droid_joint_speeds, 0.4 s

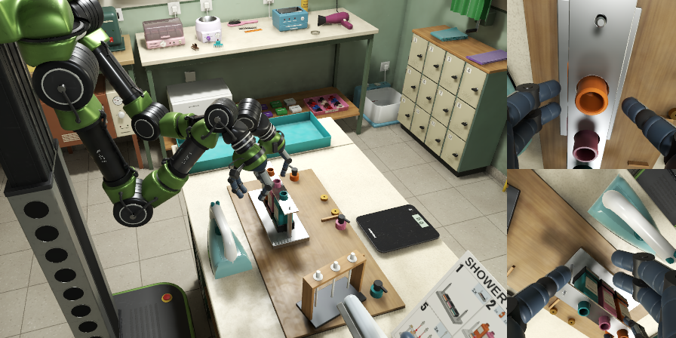R joints 6 5 134 -22 -103 -157, 456 -304 275, 0 0 -100, -75 66 0, 38, tips 0 -28 145, 12 27 147, -12 27 146. L joints -34 24 85 -18 -73 -144, 582 -94 156, -2 -10 -99, 100 1 -2, 58, tips 0 38 146, 12 -37 147, -12 -37 147. Torso joints 754. Base. Camera 236 -1160 1006, 21 78 -59, 96 -28 -3

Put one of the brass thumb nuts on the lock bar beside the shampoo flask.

[-0.21, 0.31, -0.61, -0.18, 0.16, 0.36, 0.70, 0.000, 0.000, 0.000, 0.000, 0.000, 0.000, 0.000, 0.000, 0.000, 0.05, 0.08, 0.36, 0.04, -0.44, -0.14, 0.54, 0.000, 0.000, 0.000, 0.000, 0.000, 0.000, 0.000, 0.000, 0.000, 0.000, 0.000, 0.000, 0.000]
